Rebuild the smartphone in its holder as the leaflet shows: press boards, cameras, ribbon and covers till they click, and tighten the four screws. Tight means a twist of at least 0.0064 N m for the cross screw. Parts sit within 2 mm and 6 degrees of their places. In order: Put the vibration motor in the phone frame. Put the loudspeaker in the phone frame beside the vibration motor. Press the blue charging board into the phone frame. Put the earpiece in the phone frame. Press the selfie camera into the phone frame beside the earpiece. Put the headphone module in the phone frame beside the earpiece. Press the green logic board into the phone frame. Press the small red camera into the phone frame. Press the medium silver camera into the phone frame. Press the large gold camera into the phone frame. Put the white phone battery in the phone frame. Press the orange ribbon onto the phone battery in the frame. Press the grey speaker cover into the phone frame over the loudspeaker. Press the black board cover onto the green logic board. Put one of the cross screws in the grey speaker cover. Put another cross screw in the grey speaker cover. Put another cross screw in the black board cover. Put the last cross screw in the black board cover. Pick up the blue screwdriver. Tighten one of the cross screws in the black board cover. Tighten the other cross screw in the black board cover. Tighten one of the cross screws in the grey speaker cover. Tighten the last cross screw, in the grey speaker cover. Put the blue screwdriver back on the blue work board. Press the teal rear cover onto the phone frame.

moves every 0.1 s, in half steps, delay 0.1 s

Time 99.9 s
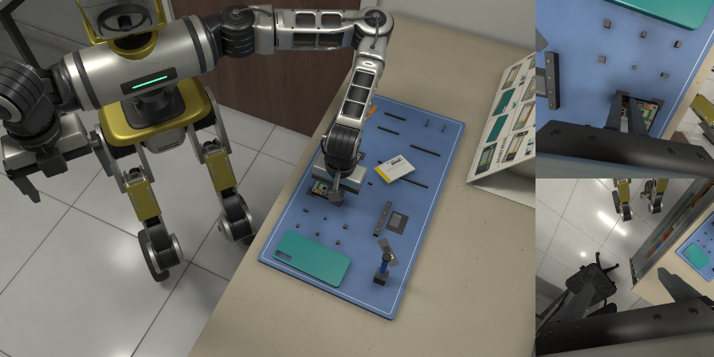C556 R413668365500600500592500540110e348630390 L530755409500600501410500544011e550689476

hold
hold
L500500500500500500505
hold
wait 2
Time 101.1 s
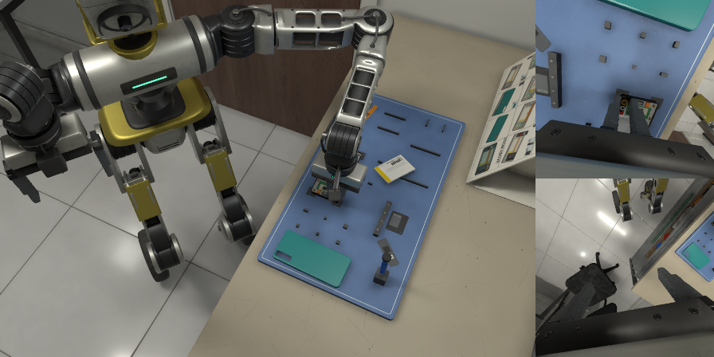C556 R413668365500600500592500540110e348630390 L530754409500600501410500544016e550689477

hold
hold
L500500500500500500484
hold
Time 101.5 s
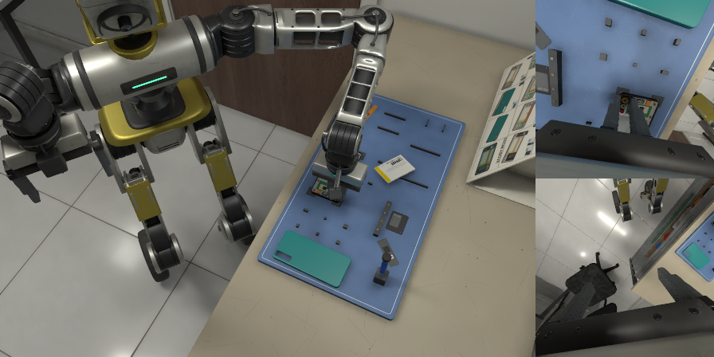C556 R413668365500600500592500540110e348630390 L530754409500600501410500544016e550689477

hold
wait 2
L500504500
L500506500
L500508500
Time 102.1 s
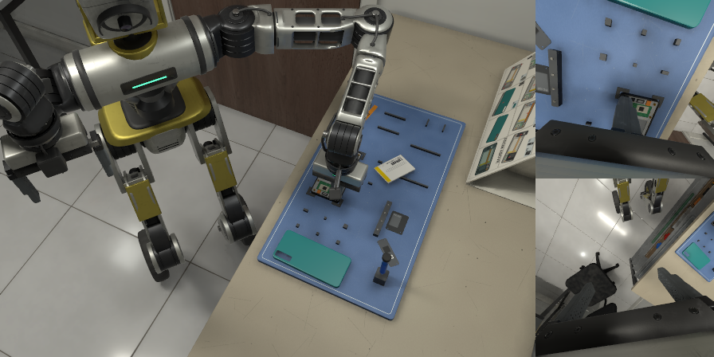C556 R413668365500600500592500540110e348630390 L530754409500600501410500544000e550689477

L500508500
L500506500
L500506500
hold
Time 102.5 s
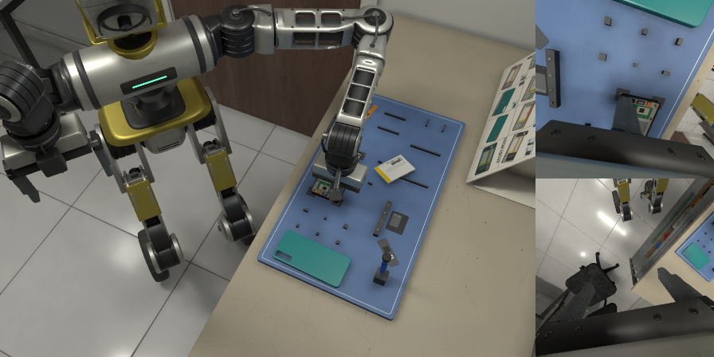C556 R413668365500600500592500540110e348630390 L530755409500600501410500544000e550689477

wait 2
L500496500
L502486502500498502540
L517482509498486502540
L537486519496474501540
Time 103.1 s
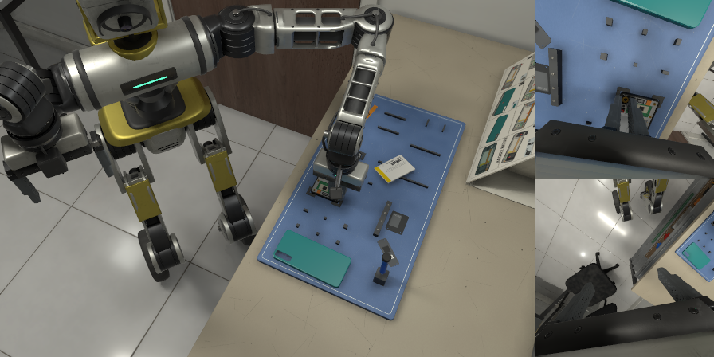C556 R413668365500600500592500540110e348631390 L531753410500600500409499542028e550689478

L556492529494460501540
L568498537491448502538
L574500540491446502500
L574500540492446500500
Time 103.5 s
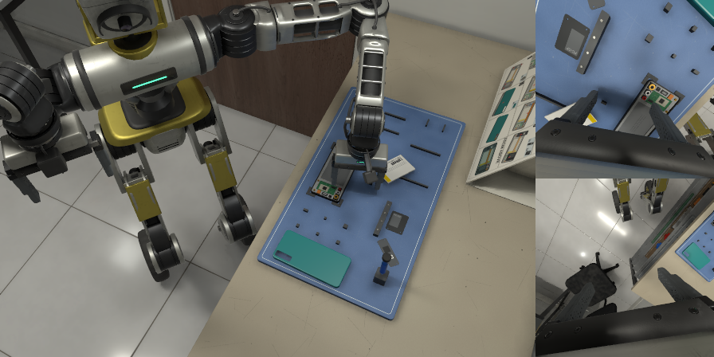C556 R413668365500600500592500540110e348631390 L544752417499600495401499510091e549688489

L574500540490444498500
L574500540493446497500
L563500534494454497500
L550500526494462497500
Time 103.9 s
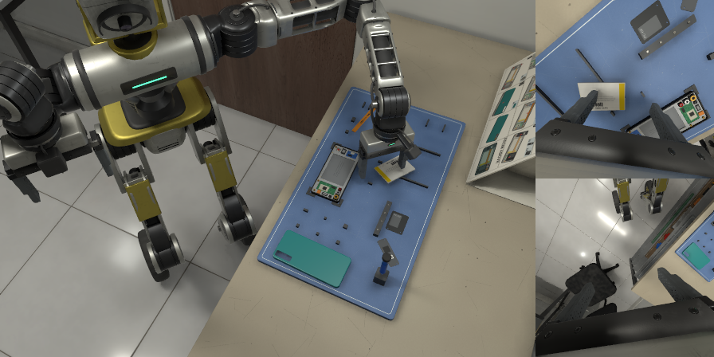C556 R413668365500600500592500540110e348630390 L560752426503599489405500469091e546687501

L535502519496474497500
L520502512498486500500
L511502506498492500500
L506502501
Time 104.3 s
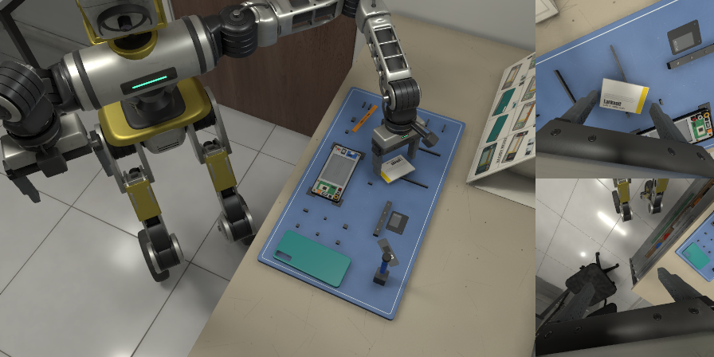C556 R413668365500600500592500540110e348630390 L567752429506599487412499453091e545686505

L500502500
hold
hold
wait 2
L502506498
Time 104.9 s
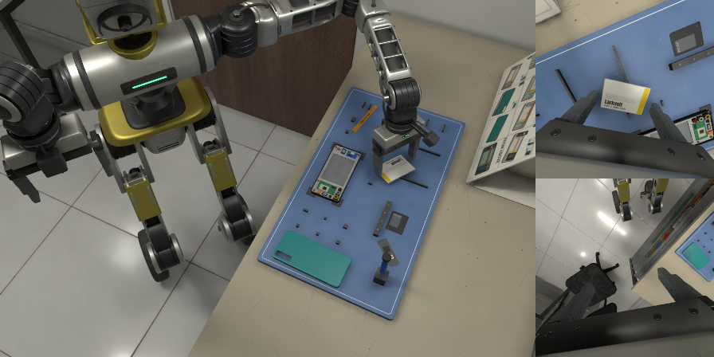C556 R413668365500600500592500540110e348630390 L567753429507599487412500452091e544686505

L503512496
L500516498
L500514500
L502510498
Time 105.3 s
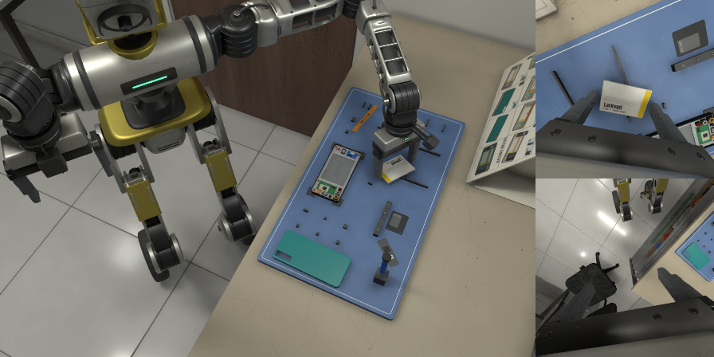C556 R413668365500600500592500540110e348630390 L567755429507599487412500452091e545686504

L500506498
L500504500
hold
hold
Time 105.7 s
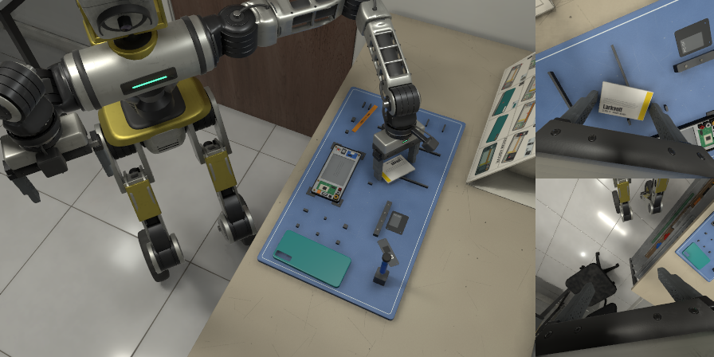C556 R413668365500600500592500540110e348630390 L568756429507599487412500452091e545687504

L500500500500500500497
L500500500500500500497
L500500500500500500497
hold
L500500500500500500497
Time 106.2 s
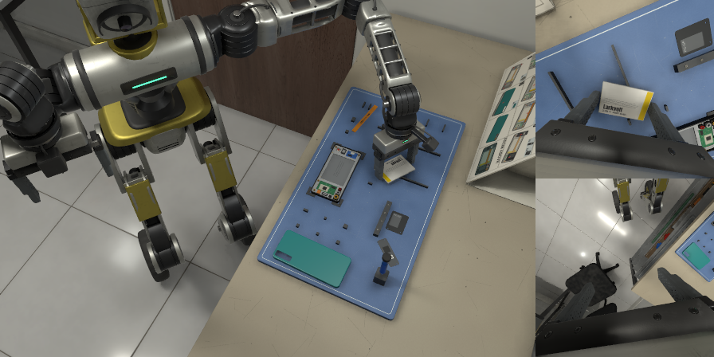C556 R413668365500600500592500540110e348630390 L568756429507599487412500452085e545687504

hold
L500500500500500500497
hold
L500500500500500500497
L500500500500500500497
L500500500500500500497
L500500500500500500497
L500500500500500500497
L500498500500500500497
L498486502500500500497
L493474503500498500497
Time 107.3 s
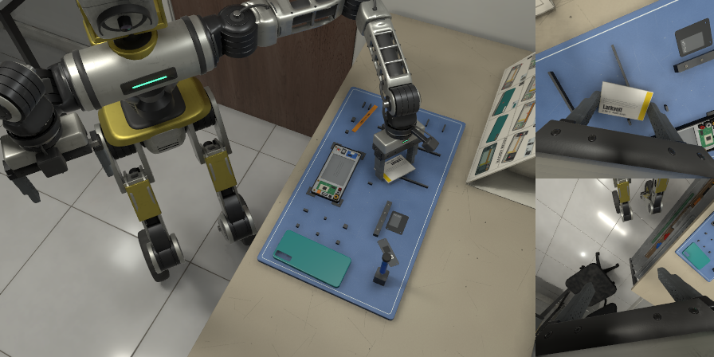C556 R413668365500600500592500540110e348630390 L568756429507599487412500452081e545687504

L477476504502488500497
L457484502506478503497
L437492500507468505500
L419498499509458508500
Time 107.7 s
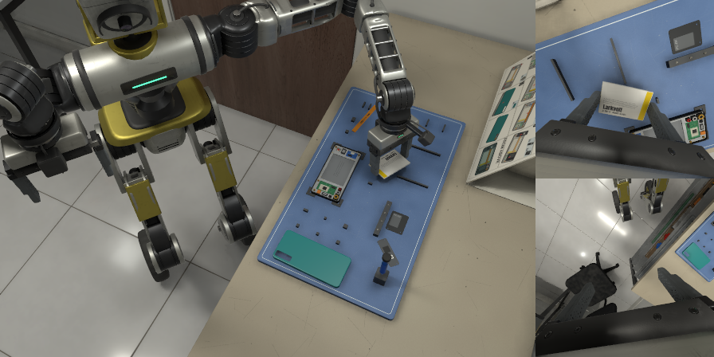C556 R413668365500600500592500540110e348630390 L562752429507599489417500445081e544686505

L413502500509454508500
L413500500507456507500
L424500502506462509500
L440502503504468509500
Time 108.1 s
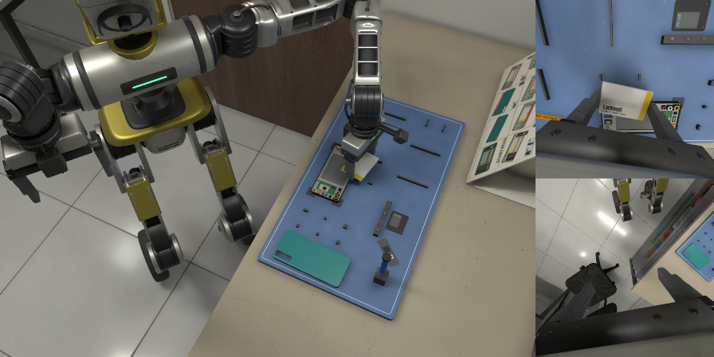C556 R413668365500600500592500540110e348630390 L544751429504600497439500421081e546687502

L457510500503478507500
L474518499502486502500
L488514500502492502500
L496506499
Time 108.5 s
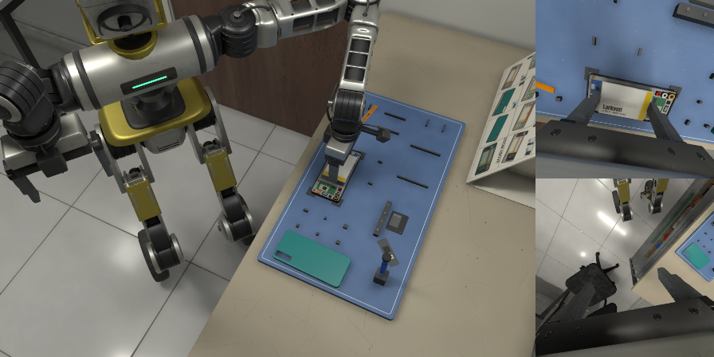C556 R413668365500600500592500540110e348630390 L534754430500600500455500411081e546687500

L498502500500500500497
L500500500500500500497
L500500500500500500497
L502500500500500500497
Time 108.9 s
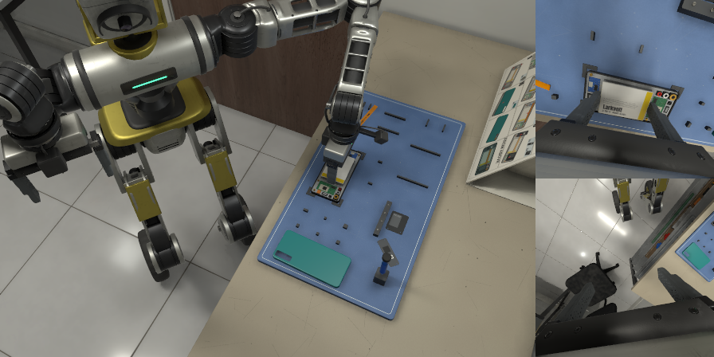C556 R413668365500600500592500540110e348630390 L533755430499600500456500410081e547687499

L500500500500500500497
L500498500500500500497
hold
L500500500500500500497
L500500500500500500497
hold
L500500500
L500504500500500500497
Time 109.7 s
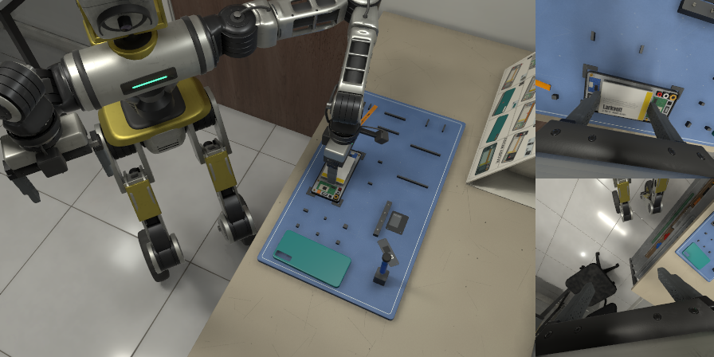C556 R413668365500600500592500540110e348630390 L533754430499600500456500410081e547687499

L500508500500500500497
L500508500500500500497
hold
L500500500500500500497
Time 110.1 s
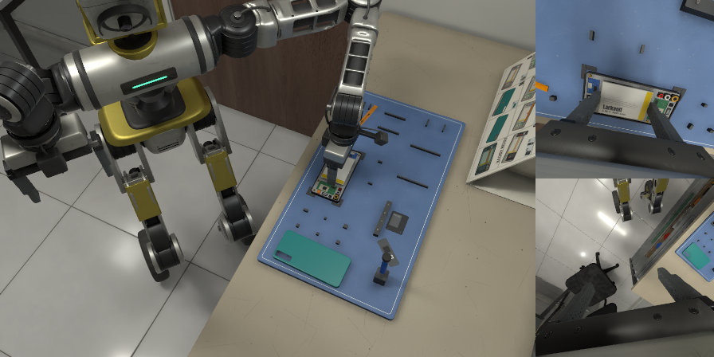C556 R413668365500600500592500540110e348630390 L533756430499600500456500410081e547688499

L500500500
hold
L500500500500500500497
L500500500500500500505
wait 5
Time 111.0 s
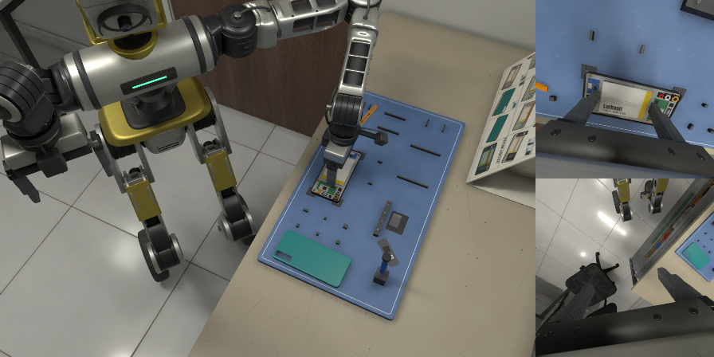C556 R413668365500600500592500540110e348630390 L533756430499600500456500410086e547688499

hold
L500496500
L500492500
hold
L500498500
L500500500500500500460
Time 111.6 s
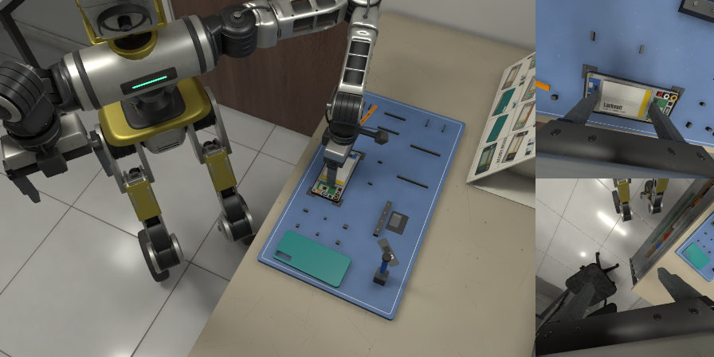C556 R413668365500600500592500540110e348630390 L533755430499600500456500410086e547688499

L500500500500500500460
L500500500500500500460
L500500500500500500460
L500500500500500500460
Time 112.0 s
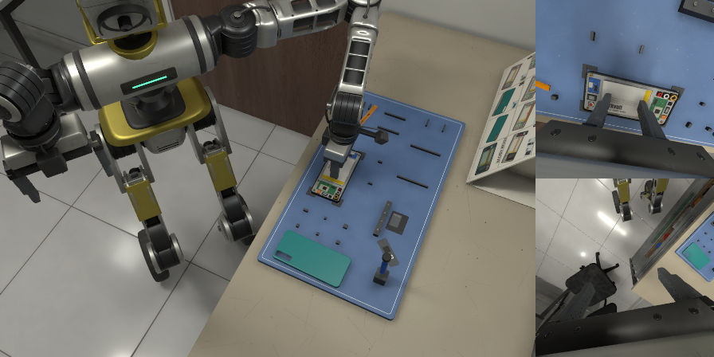C556 R413668365500600500592500540110e348630390 L533755430499600500456500410045e547688499

L500500500500500500487
hold
L500502500
L500506500
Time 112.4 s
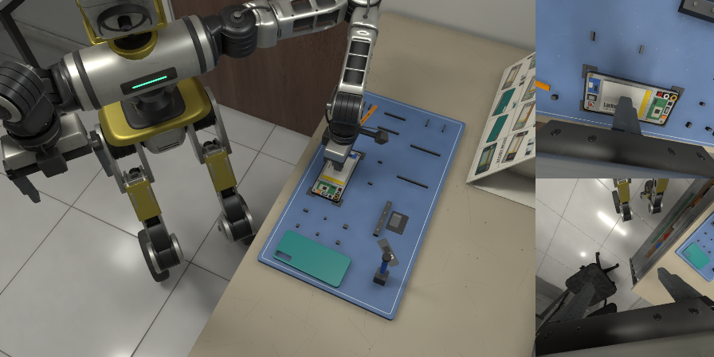C556 R413668365500600500592500540110e348630390 L533755430499600500456500410000e547688499

L500508500
L500508500
hold
L500508500
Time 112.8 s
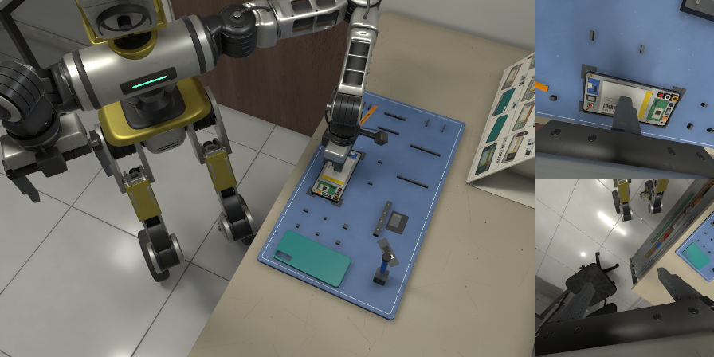C556 R413668365500600500592500540110e348630390 L533756430500600500456500410000e547688499

hold
hold
hold
hold
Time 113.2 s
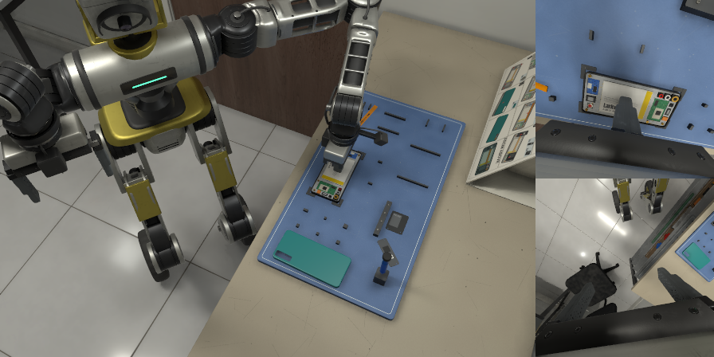C556 R413668365500600500592500540110e348630390 L533756430500600500456500410000e547688499

hold
L500502500
L500492500
L502482502500504500520
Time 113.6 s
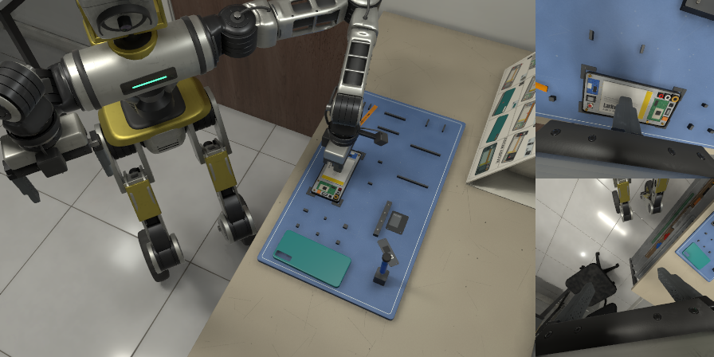C556 R413668365500600500592500540110e348631390 L533756430499600500456500410000e547688499

L510480514500524500500
L521486530500546500500
L532494547500570500500
L540498558500590500500
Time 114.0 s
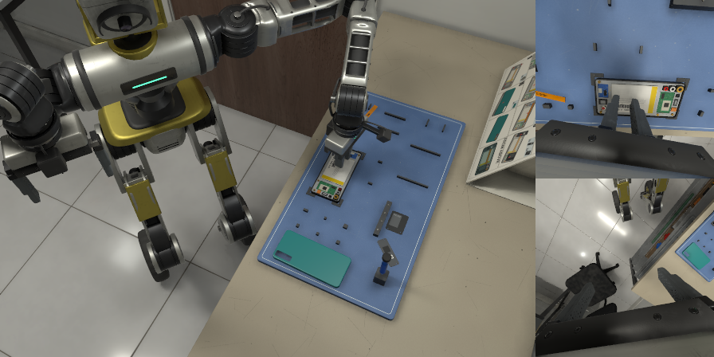C556 R413668365500600500592500540110e348631390 L536752434500600500435500424020e545686503

L543500561500596500500
L543500563500598500500e467488557
L545500563500598500500e466492551
L543500561500594500500
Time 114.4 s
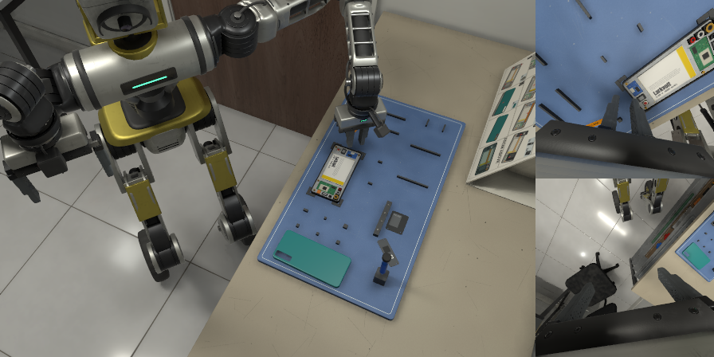C556 R413668365500600500592500540110e348631390 L546752448500600500401500488020e538683517

L537500552500584500500
L531500542500568500500
L521504528500546500500
L513508517500528500500
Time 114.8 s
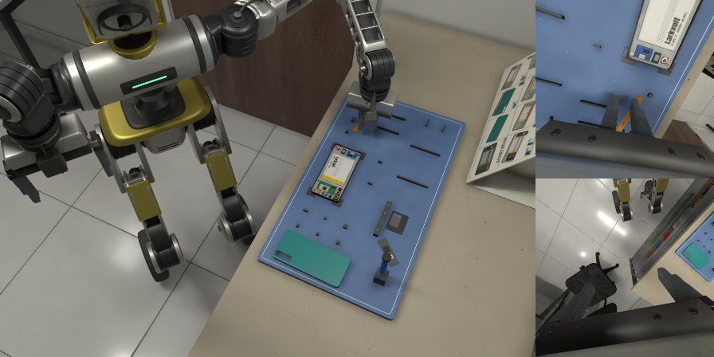C556 R413668365500600500592500540110e348630390 L554752459500600500410500544020e532680525

L506506509500516500500
hold
L500502502
hold
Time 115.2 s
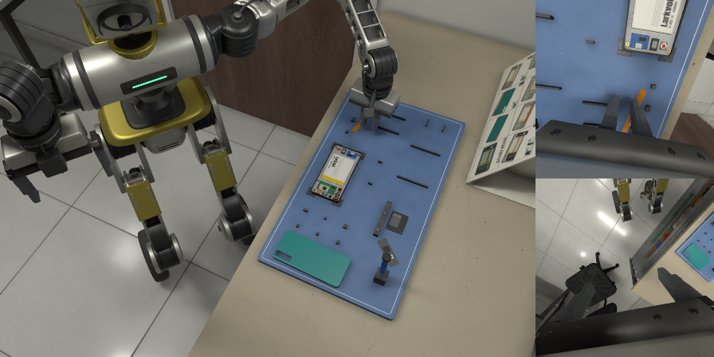C556 R413668365500600500592500540110e348630390 L555753461500600500415500553020e531680526

hold
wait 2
L500494498
L500490498500498500500
L500494502500480500500
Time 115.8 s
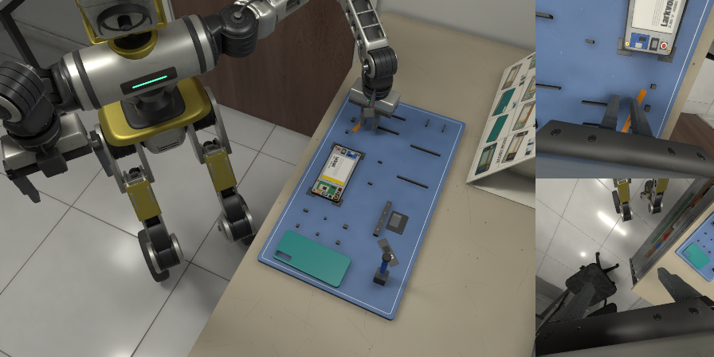C556 R413668365500600500592500540110e348630390 L555753461500600500415500552020e531680526

L499498506500456500500e495504505
L499500508500432500500
L498500510500416500500
L500500510500408500500e492500509
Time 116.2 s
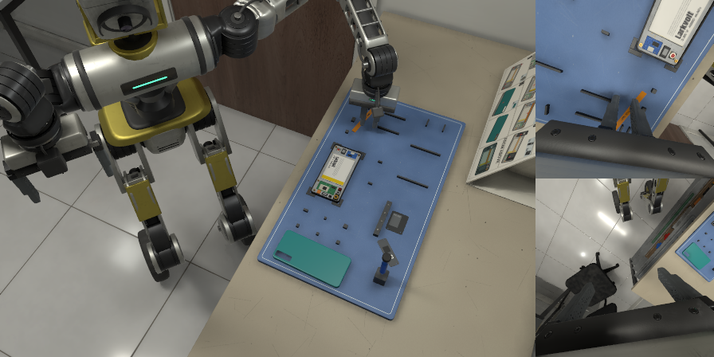C556 R413668365500600500592500540110e348631390 L555752462500600500403500523020e530680527

L500500510500406500500e492504509
L500500510500408500500e492502509
L498500510502408500500e495498505
L498500510500408500500e493498507
